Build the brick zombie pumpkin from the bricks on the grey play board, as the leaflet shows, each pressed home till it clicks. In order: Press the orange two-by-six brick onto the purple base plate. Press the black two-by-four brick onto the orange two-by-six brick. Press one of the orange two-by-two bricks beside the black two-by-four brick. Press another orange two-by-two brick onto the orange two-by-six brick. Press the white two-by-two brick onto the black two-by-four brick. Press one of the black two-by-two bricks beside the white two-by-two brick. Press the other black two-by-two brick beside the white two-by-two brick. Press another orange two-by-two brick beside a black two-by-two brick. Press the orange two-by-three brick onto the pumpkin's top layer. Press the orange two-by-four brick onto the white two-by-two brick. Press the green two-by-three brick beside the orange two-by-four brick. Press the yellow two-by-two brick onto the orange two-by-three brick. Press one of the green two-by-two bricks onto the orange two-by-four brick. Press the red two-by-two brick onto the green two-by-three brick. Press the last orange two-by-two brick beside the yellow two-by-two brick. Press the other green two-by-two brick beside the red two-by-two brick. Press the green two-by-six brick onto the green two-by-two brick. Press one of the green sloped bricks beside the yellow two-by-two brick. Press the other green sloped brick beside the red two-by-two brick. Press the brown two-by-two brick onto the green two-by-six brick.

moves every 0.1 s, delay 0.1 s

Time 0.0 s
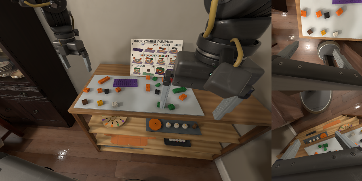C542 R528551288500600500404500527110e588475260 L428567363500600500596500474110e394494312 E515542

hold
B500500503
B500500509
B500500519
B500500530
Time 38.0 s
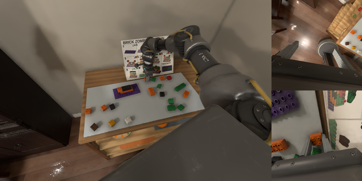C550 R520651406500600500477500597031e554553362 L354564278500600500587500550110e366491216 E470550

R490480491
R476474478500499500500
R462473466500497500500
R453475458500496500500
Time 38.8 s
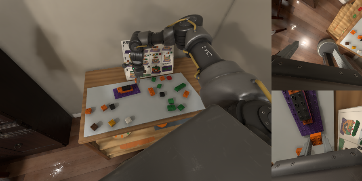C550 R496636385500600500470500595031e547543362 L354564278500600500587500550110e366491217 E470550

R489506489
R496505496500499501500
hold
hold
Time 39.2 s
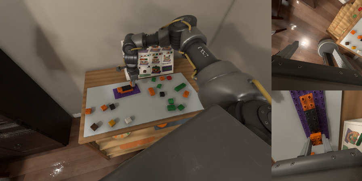C550 R492638381500600500468500595031e545544362 L354564278500600500587500550110e366491216 E470550

hold
R500505500
R500510500
R499513499
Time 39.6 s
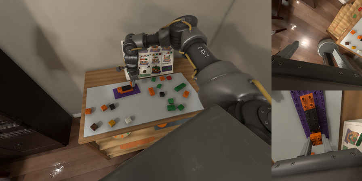C550 R492639381500600500468500595031e545546362 L354564278500600500587500550110e366491217 E470550

R498512499
R499510499
R500508500
R500507500
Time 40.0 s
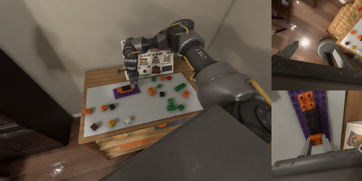C550 R492643380500600500468500595031e544548362 L354564278500600500587500550110e366491217 E470550

R500508500
R500507500
hold
R500502500
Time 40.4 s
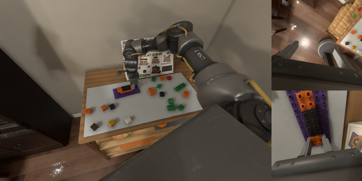C550 R491645381500600500468500595031e543549363 L354564278500600500587500550110e365491217 E470550

R500500500
hold
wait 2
R500500500500500500517
hold
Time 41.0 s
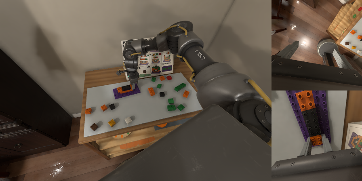C550 R491645380500600500468500595031e543549362 L354564278500600500587500550110e366491217 E470550

hold
hold
R500496500
R500489500e501489500
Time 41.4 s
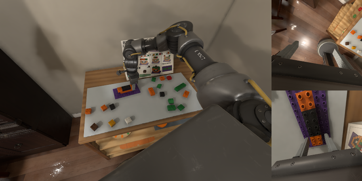C550 R491645380500600500468500595048e543549362 L354564278500600500587500550110e366491217 E470550

R500476497
R500461491500499500500
R498459476500497500500
R496469458500496500500e506474497
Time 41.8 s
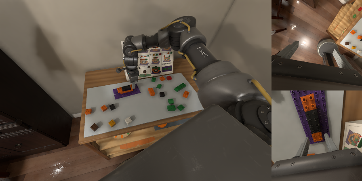C550 R491635378500600500467499595048e546540362 L354564277500600500587500550110e365492216 E470550

R496488444500495499500e498481497
R496503439499494499500e492492498
R495512437499494500500e486503499
R495517436499494500500
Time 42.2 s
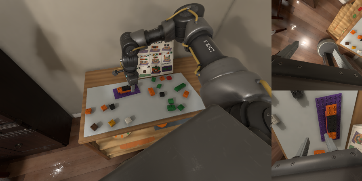C550 R490630358500600501461499592048e544536361 L354564278500600500587500550110e366491217 E470550

R495516436499494500500
R496516437499494500500
R496516439499494500500
R496518445500494500500
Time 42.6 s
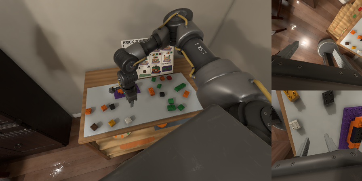C550 R488636333500600500454500589048e532541360 L354564278500600500587500550110e366491217 E470550

R496517457500494500500
R498514473
R500510486499498500500
hold
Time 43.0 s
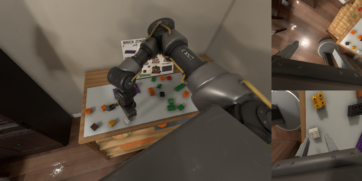C550 R487643317500600500448500585048e522547358 L354564278500600500587500550110e366491217 E470550

hold
hold
hold
R499509500500499500500
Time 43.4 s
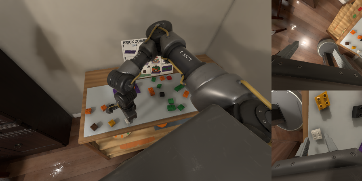C550 R486643317500600500448500585048e522548358 L354564278500600500587500550110e366491217 E470550

R499518500500498500500e495513499
R500522500
R500517500
R500510500
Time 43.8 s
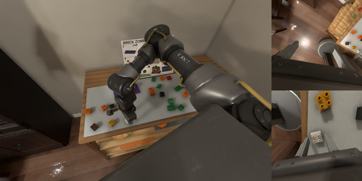C550 R486650317500600500446500584048e521553358 L354564278500600500587500550110e365492216 E470550

hold
R500500500
hold
hold
R500500500500500500460
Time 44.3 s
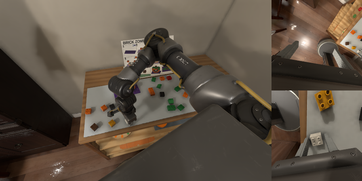C550 R486652317500600500446500584048e521554358 L354564278500600500587500550110e365492216 E470550

R500500500500500500460
R500500500500500500460
R501500500500500500460
R500500500500500500469
hold
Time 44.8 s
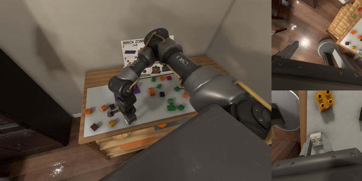C550 R486652317500600500446500584031e521554358 L354564278500600500587500550110e365492217 E470550

R500496501
R500489502
R499482512
R497478530500501500500
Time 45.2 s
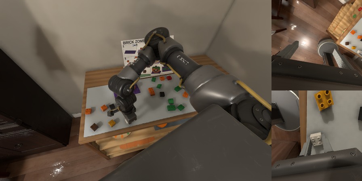C550 R486649318500600500446500584031e522551358 L354564278500600500587500550110e365492216 E470550

R495478547500504500500
R494481558500506500500
R493485562500507500500
R493486564501508500500e518486502
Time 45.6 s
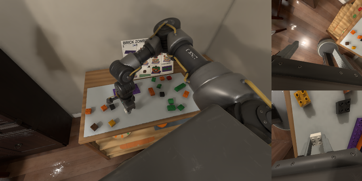C550 R484641339500600499452501588031e533544361 L354564278500600500587500550110e365492216 E470550

R493486564501508500500e512487501
R493487564501508500500e506490500
R493489560500508500500e498494499
R494493556501508500500
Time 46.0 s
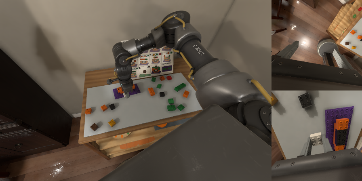C550 R482636361500600500460500592031e536540361 L354564278500600500587500550110e366492217 E470550

R495498544501507500500
R497504528501505500500
R499507512
hold
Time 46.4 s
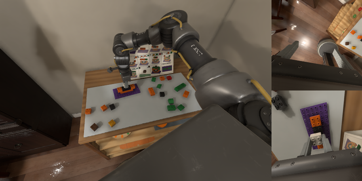C550 R480636376500600500468500595031e533541360 L354564278500600500587500550110e366491216 E470550

hold
R500500500
hold
hold
R500503499
